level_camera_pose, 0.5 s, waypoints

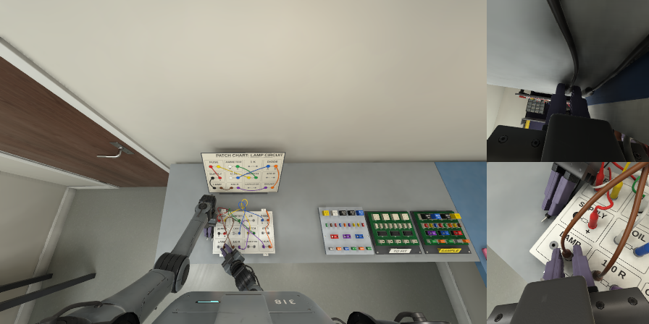R -96 951 -114, -50 72 49, 70 0 71, 17. L -200 997 -45, -8 65 -75, 99 0 -11, 10. Base. Head 0 69. Camera 1016, 0 93 36, 100 0 0
R476738221450572549570500571017 L450749239492565425599500489010 B500500500 E500500

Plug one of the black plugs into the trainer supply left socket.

R481731217 L447744241492574433599500488000
